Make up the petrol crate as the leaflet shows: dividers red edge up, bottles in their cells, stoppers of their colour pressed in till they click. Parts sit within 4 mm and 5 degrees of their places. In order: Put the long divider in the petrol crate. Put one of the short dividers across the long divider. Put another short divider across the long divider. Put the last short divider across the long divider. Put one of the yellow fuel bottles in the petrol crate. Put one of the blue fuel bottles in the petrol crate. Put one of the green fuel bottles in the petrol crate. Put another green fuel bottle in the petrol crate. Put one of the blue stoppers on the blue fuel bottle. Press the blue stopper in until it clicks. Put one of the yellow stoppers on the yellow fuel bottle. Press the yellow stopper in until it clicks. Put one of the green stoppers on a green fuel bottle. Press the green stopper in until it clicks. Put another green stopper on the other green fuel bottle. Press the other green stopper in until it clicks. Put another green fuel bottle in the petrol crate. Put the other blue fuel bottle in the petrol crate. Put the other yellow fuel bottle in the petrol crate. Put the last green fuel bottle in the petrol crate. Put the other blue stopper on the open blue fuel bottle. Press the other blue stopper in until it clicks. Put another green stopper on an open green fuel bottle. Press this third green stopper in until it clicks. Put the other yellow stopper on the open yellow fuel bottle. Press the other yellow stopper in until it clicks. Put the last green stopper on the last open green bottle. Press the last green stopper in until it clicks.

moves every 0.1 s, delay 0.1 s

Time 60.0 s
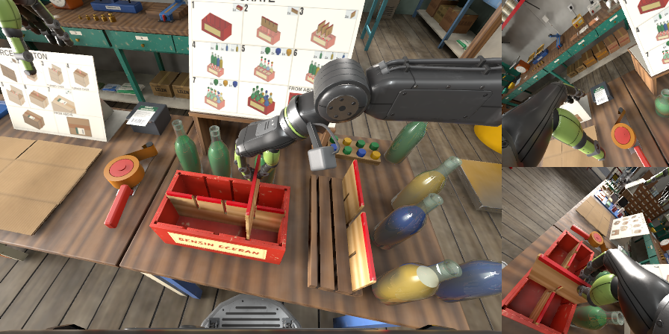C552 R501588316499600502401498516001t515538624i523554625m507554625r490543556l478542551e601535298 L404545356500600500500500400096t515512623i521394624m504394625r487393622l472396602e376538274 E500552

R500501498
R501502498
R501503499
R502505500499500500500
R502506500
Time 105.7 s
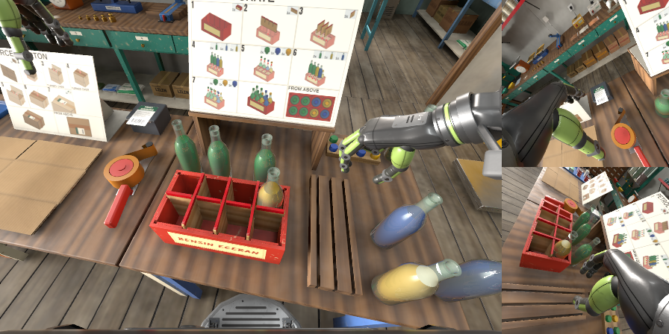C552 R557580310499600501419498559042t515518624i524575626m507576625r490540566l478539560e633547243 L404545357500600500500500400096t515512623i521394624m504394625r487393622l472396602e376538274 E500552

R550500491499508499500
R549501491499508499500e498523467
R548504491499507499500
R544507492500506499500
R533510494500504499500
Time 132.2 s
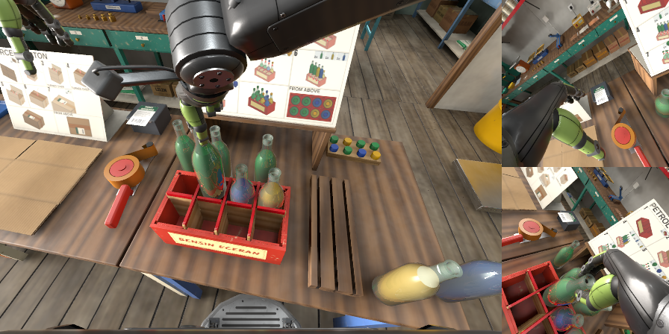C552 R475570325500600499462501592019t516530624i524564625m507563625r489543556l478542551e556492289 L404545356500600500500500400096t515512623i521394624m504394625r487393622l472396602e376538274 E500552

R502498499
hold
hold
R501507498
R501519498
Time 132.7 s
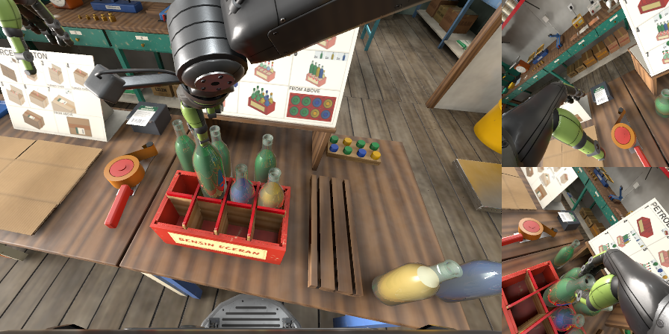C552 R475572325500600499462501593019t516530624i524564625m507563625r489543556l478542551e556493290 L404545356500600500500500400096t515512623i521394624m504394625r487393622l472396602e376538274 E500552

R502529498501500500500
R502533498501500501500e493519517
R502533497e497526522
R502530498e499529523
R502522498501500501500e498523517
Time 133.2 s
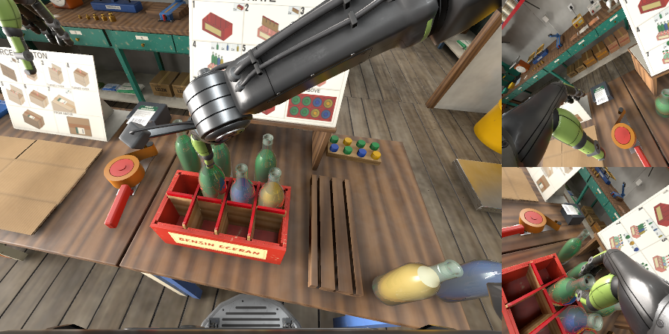C552 R476590325500600500462500592019t516530624i524564625m507563625r489543556l478542551e554504299 L404545356500600500500500400096t515512623i521394624m504394625r487393622l472396602e377538274 E500552

R502514498e499519512
R501509498e500517510
R501509498t501518494i498493498m499490496e501515509
Rt500506499i499498500m500496499
Rt500499500i500501500m500501500
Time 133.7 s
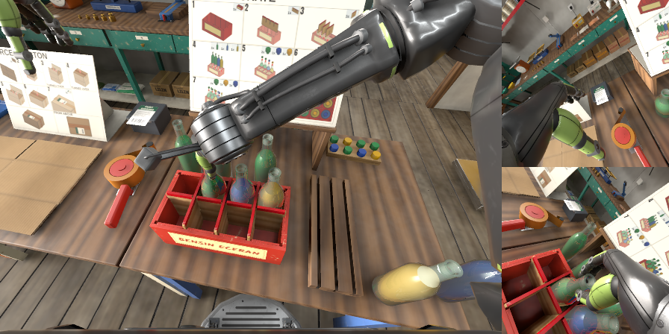C552 R476596325499600501462499593019t516530624i524565625m507564625r489543556l478542551e554511304 L404545356500600500500500400096t515512623i521394624m504394625r487393622l472396602e376538274 E500552

Rt500497500i501503500m500503500
Rt500495500i500505500m500505500
Rt500491500i500509500m500510500r500500503l500498504
Ri499506500m500508500r500499504l500499503
Rt499496500i500502500m500504500r501498507l501498506
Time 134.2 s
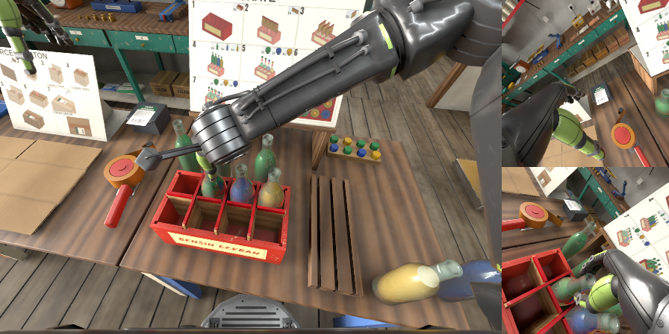C552 R476596325499600501462499593037t516521624i524574625m507573626r490542558l478540553e554511304 L404545357500600500500500400096t515512623i521394624m504394625r487393622l472396602e376538274 E500552

Rr500499504l501500503
R501499499r500501503l500500503
Rr500500502l500500502
Rr500500502
hold
Rr500500501l501500501
Rr500499501
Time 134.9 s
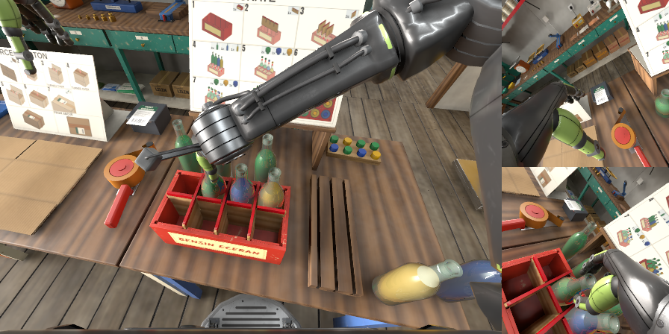C552 R476597325499600501462499593038t515520624i524573625m507574626r490541565l479540559e554511304 L404545357500600500500500400096t515512623i521394624m504394625r487393622l472396602e376538274 E500552

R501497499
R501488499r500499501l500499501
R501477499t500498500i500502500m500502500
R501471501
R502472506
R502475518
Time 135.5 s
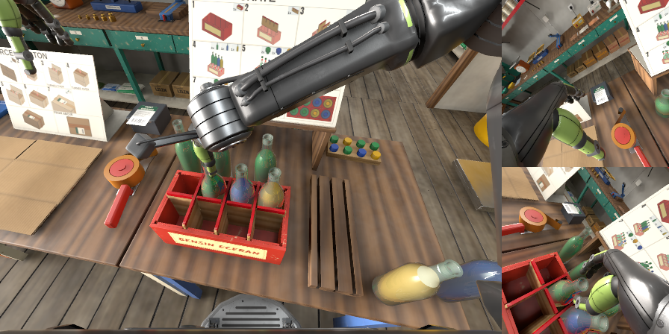C552 R476587326499600501462499592041t515519624i524575625m507575626r490540566l479539560e558507302 L404545356500600500500500400096t515512623i521394624m504394625r487393622l472396602e376538274 E500552

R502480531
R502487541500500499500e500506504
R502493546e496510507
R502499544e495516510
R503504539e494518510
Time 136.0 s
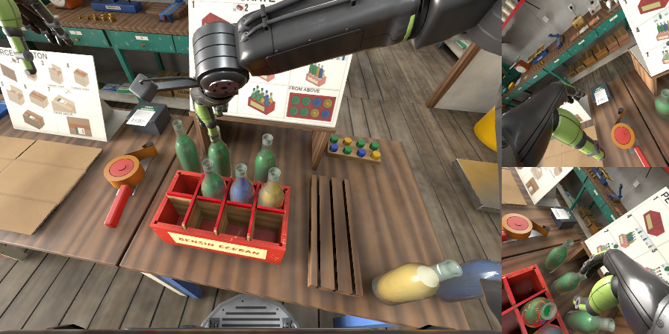C552 R476580346500600500462500592042t515519624i524575625m507576626r490540566l479539560e558511304 L404545357500600500500500400096t515512623i521394624m504394625r487393622l472396602e376538274 E500552

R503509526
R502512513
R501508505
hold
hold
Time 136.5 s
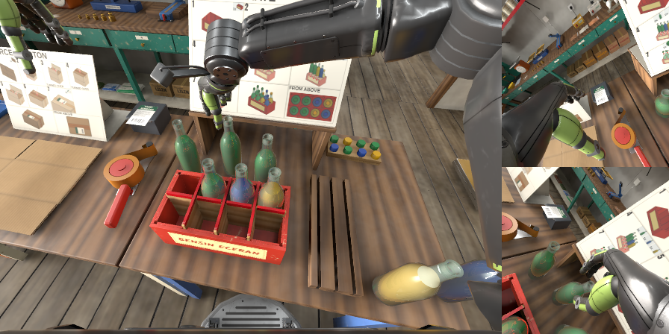C552 R476584356500600500462500592042t515519624i524575625m507576626r490540566l479539560e557516307 L404545356500600500500500400096t515512623i521394624m504394625r487393622l472396602e376538274 E500552

hold
hold
R504497502500497500500
R507495506500492500500
R507494506500487500500
R506494505500484500500
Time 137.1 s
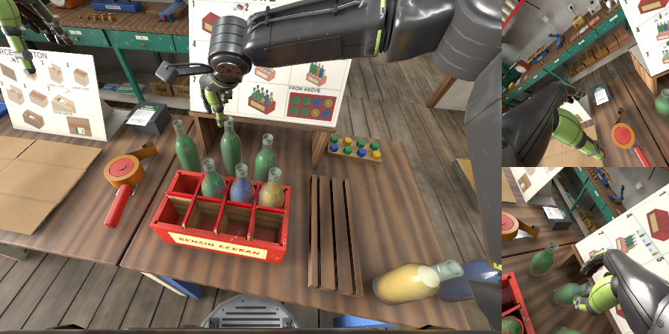C552 R478583358500600500454500589042t515519624i524575625m507576626r490540566l479539560e561518307 L404545356500600500500500400096t515512623i521394624m504394625r487393622l472396602e377538274 E500552

R505495504500483500500
R505496503500483500500
R504497503500483500500
R504497502500483500500
R504497502500484500500e504513504
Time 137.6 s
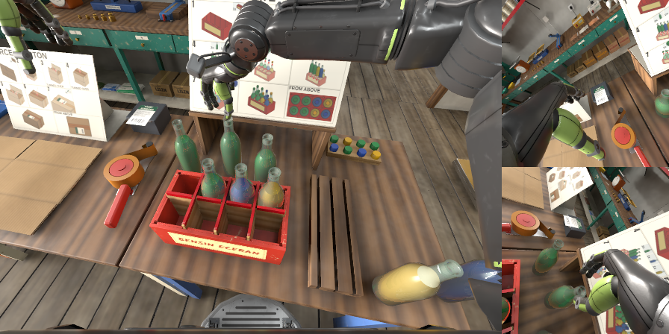C552 R480581361500600500428500570042t515519624i524575625m507576626r490540566l479539560e567525310 L404545356500600500500500400096t515512623i521394624m504394625r487393622l472396602e376538274 E500552

R504498502500485500500e501512504
R503498501500486500500
R503498500500487500500
R502498501500488500500
R502499501500489500500
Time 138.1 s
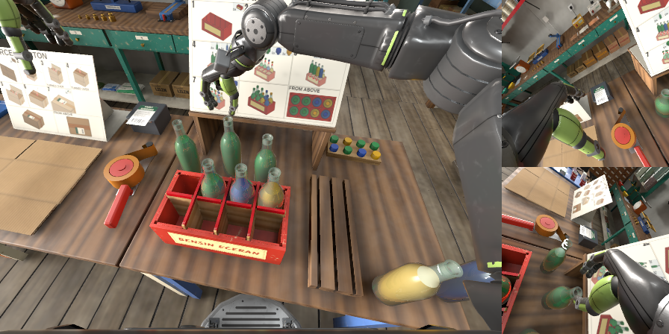C552 R481580362500600500412500548042t515519624i524575625m507576626r490540566l479539560e567532311 L404545356500600500500500400096t515512623i521394624m504394625r487393622l472396602e376538274 E500552

R503499501500490500500
R503498501500491500500
R503499501500491500500
R503499501500490500500
R503499501500490500500
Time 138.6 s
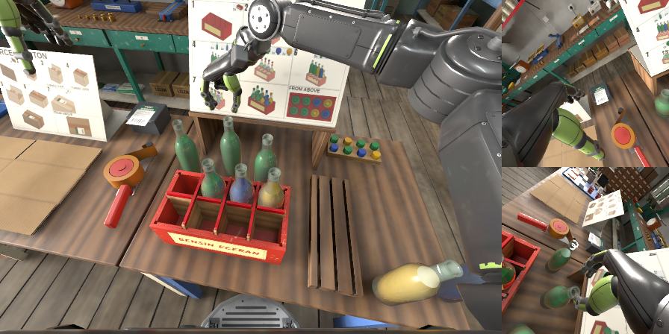C552 R482580363501600500405501530042t515519624i524575625m507576626r490540566l479539560e566537313 L404545356500600500500500400096t515512623i521394624m504394625r487393622l472396602e376538274 E500552

R503500501500491500500
R503501501500491500500
R503502501500491500500
R503503501500491500500
R503504500500491500500
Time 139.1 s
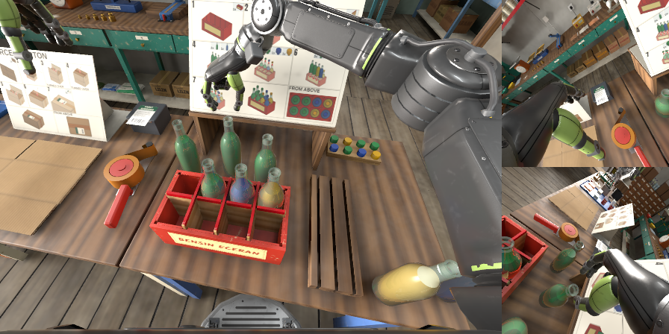C552 R483581364501600499401501513042t515519624i524575625m507576626r490540566l479539560e562540314 L404545356500600500500500400096t515512623i521394624m504394625r487393622l472396602e376538274 E500552

R502506500500491500500
R502507499500493500500
R502505499500496500500
hold
hold
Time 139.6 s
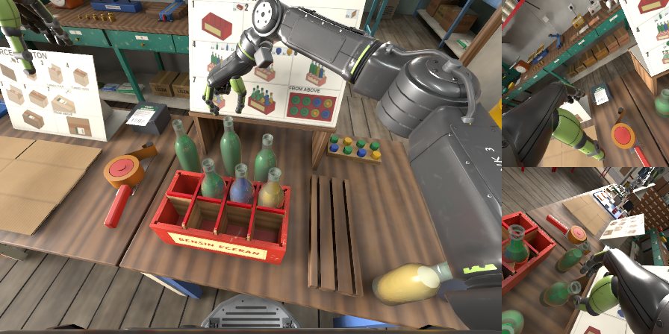C552 R483585365500600499400500500042t515519624i524575625m507576626r490540566l479539560e559543314 L404545356500600500500500400096t515512623i521394624m504394625r487393622l472396602e376538274 E500552

hold
R501507498501500500500e501501499
R501516499t500504500i500496500m500495500
R502521500t501507499i499497500m500496499r500500499l500500499
R502523499t500505500i500496500m500495500r500501500l501500500
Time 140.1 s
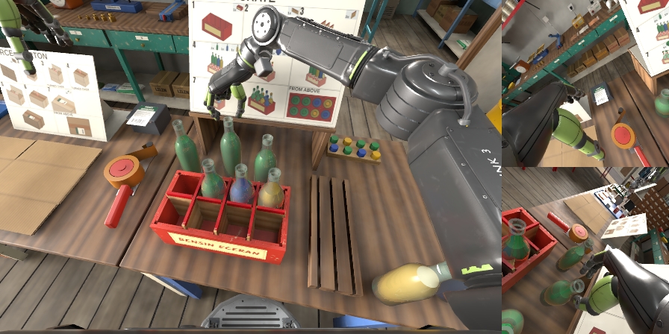C552 R483591365501600500400501500036t515522624i524572625m507572625r490540566l478539560e560546314 L404545356500600500500500400096t515512623i521394624m504394625r487393622l472396602e376538274 E500552

R501521498501500501500t500504500i500495500m500495500
R501515498i500495500r500500501
R502507499t500503500i500495500m500495500
Rt500504500i500495500m500495500
Ri500495500m500495500
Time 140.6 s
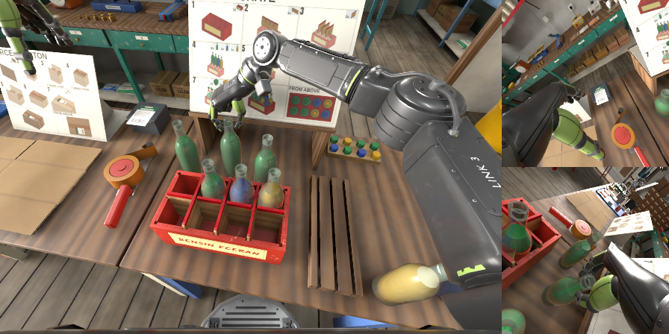C552 R483598365500600501400500500024t515527624i524566626m507566626r490540566l479539560e561550314 L404545356500600500500500400096t515512623i521394624m504394625r487393622l472396602e376538274 E500552

Rt500504500i500499500m500497500
Rt500505499i499497499m499497499r500500499
Rt501515496i499493498m499493497r500500497l500500498
Rt502523492i498488496m499489495l500500497
Rt502524491i498487495m500488494r500500497l501500497
Rt502524491i498485495m500487494r500500497l501500497
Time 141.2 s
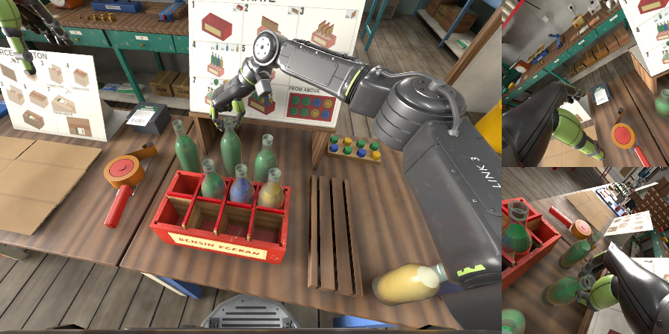C552 R483598365500600501400500500018t515530624i524564625m506563625r490540563l479539557e561550314 L404545356500600500500500400096t515512623i521394624m504394625r487393622l472396602e376538274 E500552

Rm500488495r500500497
Rr500500497l500500497
R501494498i497486496r500500497
R501489498500501500500
R501480499500502500500r500501498l500501498
R500470498500504500500e497482500
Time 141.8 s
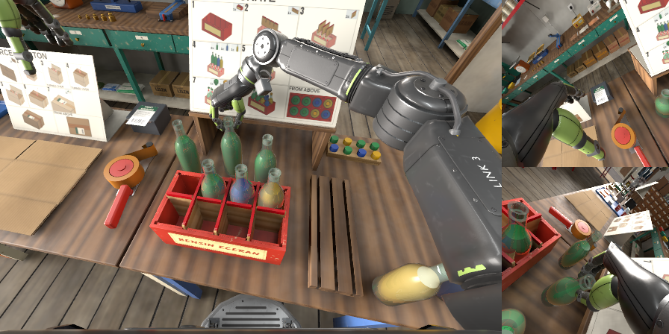C552 R483596365500600500400500502018t515530624i524564626m507563625r490540559l479539553e561549314 L404545356500600500500500400096t515512623i521394624m504394625r487393622l472396602e376538273 E500552

R499459498500507500500e500475497
R499452498500509500500r499501498l500501499e500475496
R497449497500512501500e499473496
R494449496500514501500e496469495
R488452496500516500500r500502499l500501499e490469493
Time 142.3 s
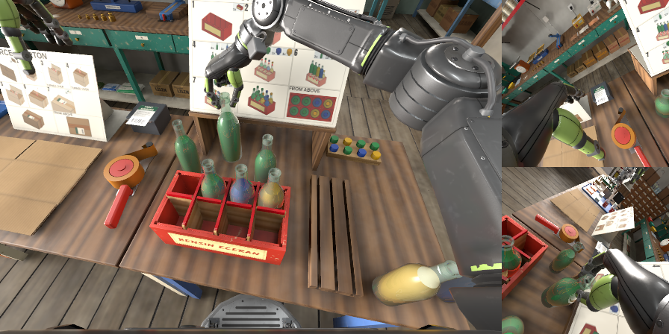C552 R482574365500600500402500519018t515530624i524564626m507563625r490541556l478541551e562534312 L404545356500600500500500400096t515512623i521394624m504394625r487393622l472396602e376538273 E500552

R482457493500516500500e485471493
R478464487500515500500e484473492
R475468482501515500500e484473490
R475474475501516500500e485473489
R475478468500516501500e487472487
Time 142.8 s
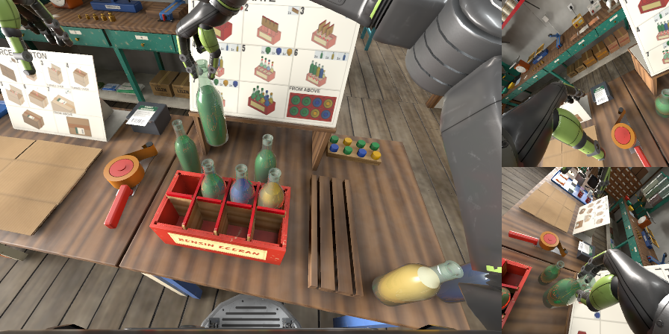C552 R470555359501600501411500547018t515530624i524564626m507563625r490543556l478541550e555518307 L404545356500600500500500400096t515512623i521394624m504394625r487393622l472396602e376538273 E500552

R479481462500516501500e490470485
R483484457500516500500e490469482
R486489457500516500500e490471481
R490497461499514501500e490476482
R493505467499511501500
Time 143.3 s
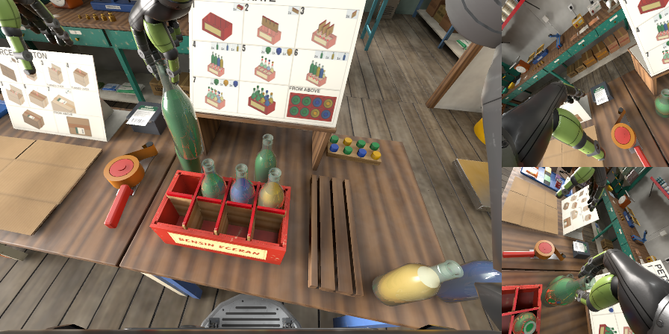C552 R460549338501600501429500571018t515530624i524564626m507563625r490543556l478541550e551501298 L404545356500600500500500400096t515512623i521394624m504394625r487393622l472396602e377538274 E500552

R496512474500509500500
R498514483500507500500
R499514489500504500500
R500511494500502500500
R501508497t504524492
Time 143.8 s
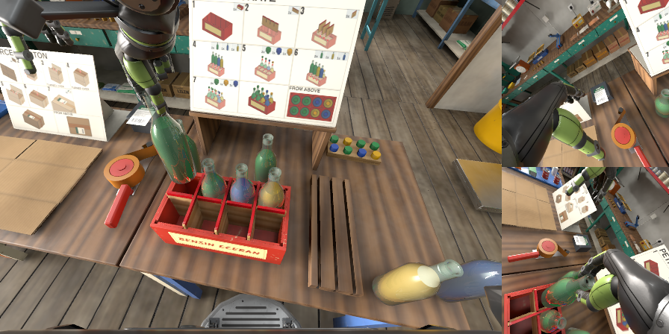C552 R457557328501600500439500579018t515530624i524564626m507563625r490543556l478541550e549498295 L404545356500600500500500400096t515512623i521394624m504394625r487393622l472396602e377538274 E500552

R501503498
hold
hold
hold
R501498499
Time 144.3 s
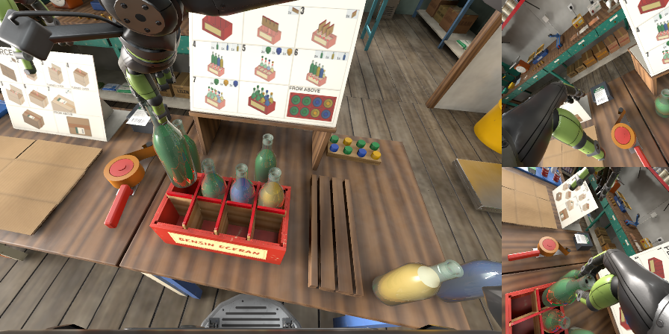C552 R457559328501600500439500580018t515530624i524564626m507563625r490543556l478541550e548498295 L404545356500600500500500400096t515512623i521394624m504394625r487393622l472396602e377538274 E500552

R501500499
R501502499e499508507
R501502499e500510509
R501501500e499507505
R501501499e498503502
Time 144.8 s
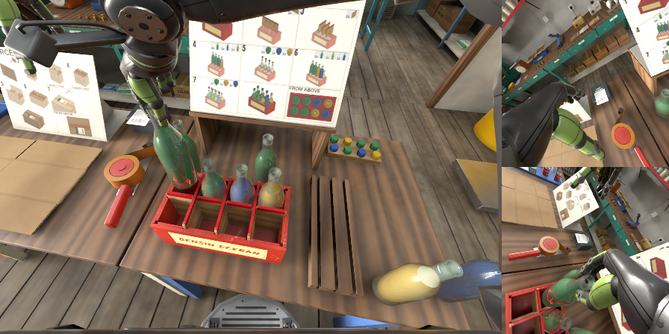C552 R457562328501600500439500580018t515530624i524564626m507563625r490543556l478541550e549501297 L404545356500600500500500400096t515512623i521394624m504394625r487393622l472396602e377538274 E500552

R501501498e498502502
R501502498e498502502
R502503499e498503501
R502503499e498502501
R502502498e498502501
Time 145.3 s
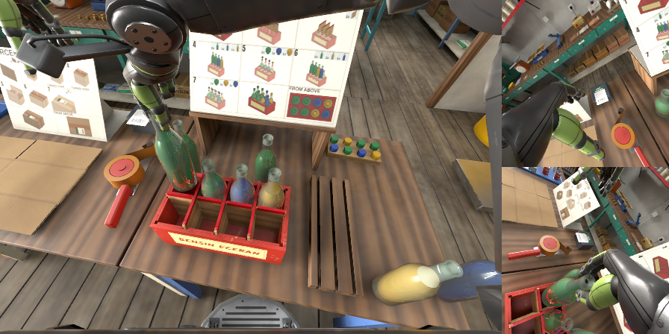C552 R457564328501600500439500580018t515530624i524564626m507563625r490543556l478541550e548502298 L404545356500600500500500400096t515512623i521394624m504394625r487393622l472396602e377538274 E500552

R501502498e498503502
R501503498e498505504
R501502498e499507506
R501502499e499509506
R502503499e499509506
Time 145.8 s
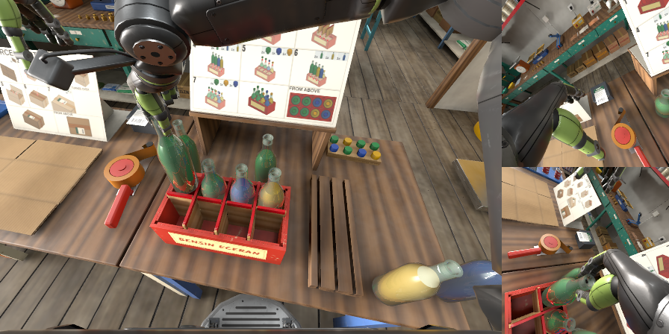C552 R457567328501600500439500579018t515530624i524564626m507563625r490543556l478541550e548505300 L404545356500600500500500400096t515512623i521394624m504394625r487393622l472396602e377538274 E500552

R502503499e499506504
R501502498
hold
hold
hold
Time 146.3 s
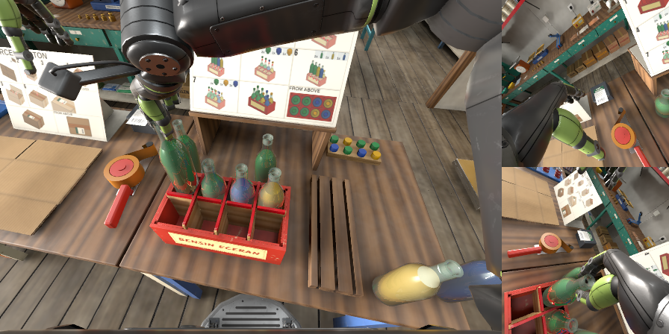C552 R457570328501600500439500580018t515530624i524564626m507563625r490543556l478541550e548506301 L404545356500600500500500400096t515512623i521394624m504394625r487393622l472396602e377538274 E500552

R502507498
R502519498e499514509
R502529498500500501500e499523514
R502533498e499529516
R502533498e498529514
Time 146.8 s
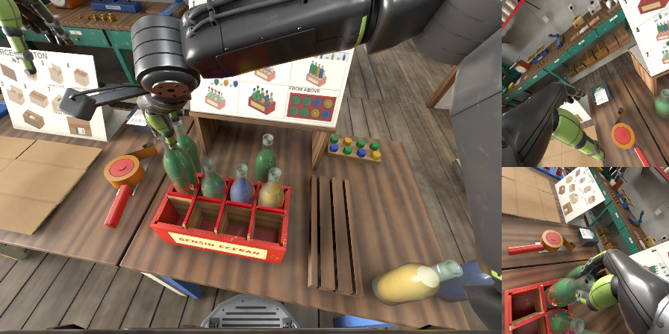C552 R457580328500600500439500580018t515530624i524564626m507563625r490543556l478541550e548515306 L404545356500600500500500400096t515512623i521394624m504394625r487393622l472396602e377538274 E500552

R502530498e499531513
R502522497501500501500e500528511
R502514498e499519507
R501509498t503524491i497485495
R501509498t502518494i498489496m499491497
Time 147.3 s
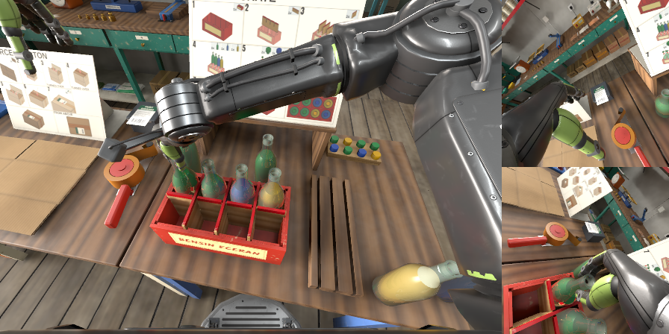C552 R457594328499600501440499580018t515530624i524564626m507563625r490543556l478541550e549527311 L404545356500600500500500400096t515512623i521394624m504394625r487393622l472396602e377538274 E500552

R501504498t501506498i499496499m500497499
Rt500499500i500501500m500501500
Rt500497500i500503500m500503500
R502500499t500495500i500505500m500505500
Rt500490500i500510499m500510499r500498504l501498502
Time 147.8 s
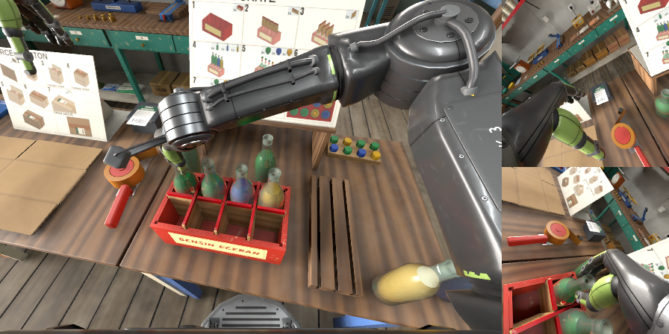C552 R457596328499600501439499580024t515527624i524567626m506566626r490543556l478541550e549528311 L404545356500600500500500400096t515512623i521394624m504394625r487393622l472396602e376538274 E500552

Rt500493500i499509499m500510499r500499504l501498505
Ri500504500m500506500r500498507l500499504
Rm500500501l500499506
Ri500498500m500498500r500500503
Rt500501500r500500502l501500504
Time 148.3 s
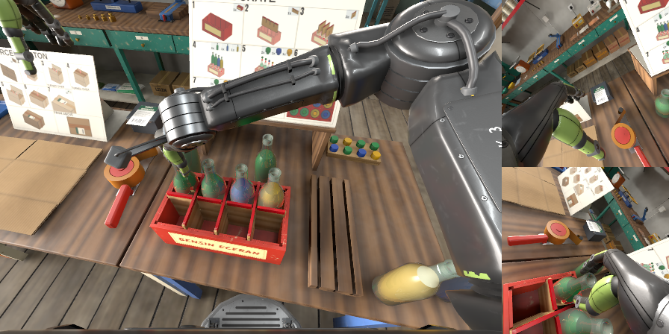C552 R457596328499600501439499580040t515520624i524574626m506574626r490540563l478539557e549528311 L404545356500600500500500400096t515512623i521394624m504394625r487393622l472396602e376538274 E500552

Rt500501500r500500502
hold
R501498499r500500502
R501491499
R501483499
R501478499
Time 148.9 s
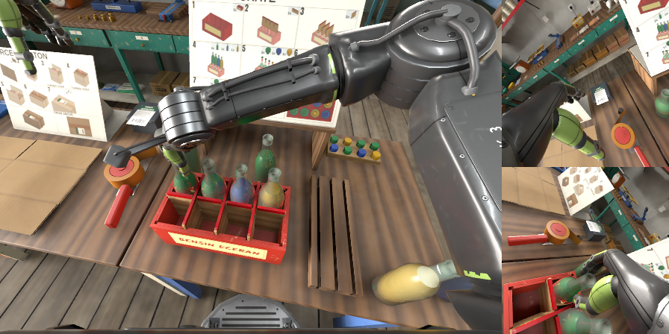C552 R457594328499600501439499580038t515520624i524573625m506573625r490541566l479539560e549526311 L404545356500600500500500400096t515512623i521394624m504394625r487393622l472396602e377538274 E500552

R501476498
R501478498
R501484499
R501491499
hold
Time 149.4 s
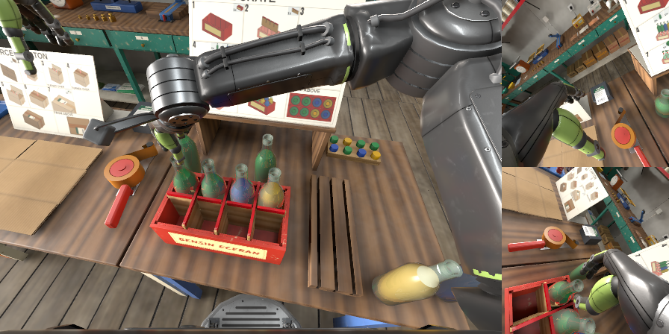C552 R457584328499600501439499580038t515520624i524573625m506573625r490541566l479539560e550522310 L404545356500600500500500400096t515512623i521394624m504394625r487393622l472396602e376538274 E500552

hold
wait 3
Rt500497501i499505501m500496498
Rt500487502i497515502m499483488
Rt500476501i495524501m499471468
Rt500473498i494526498m500477459
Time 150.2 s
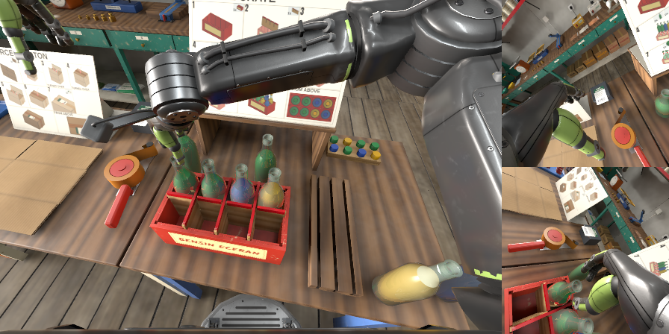C552 R457584328499600501439499580050t515507626i521589627m505554610r490541566l479539560e550522309 L404545356500600500500500400096t515512623i521394624m504394625r487393622l472396602e376538274 E500552

Rt500480496i494517496m501489465
Rt500490497m501498484
Rm500499494
Rm500500497
Ri500501500
hold
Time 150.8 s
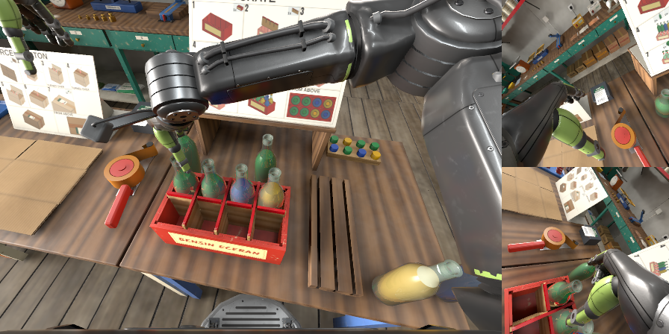C552 R457584328499600501439499580072t515488623i515605624m506543575r490541566l479539560e550522309 L404545356500600500500500400096t515512623i521394624m504394625r487393622l472396602e376538274 E500552

hold
R512493500t500518502i500489502e508494498
R524489501i500483502
R539490502500501500500t500515501i500485501
R548494503t500511500i500489500
R553497504500501500500t500512500i500490500e547499492
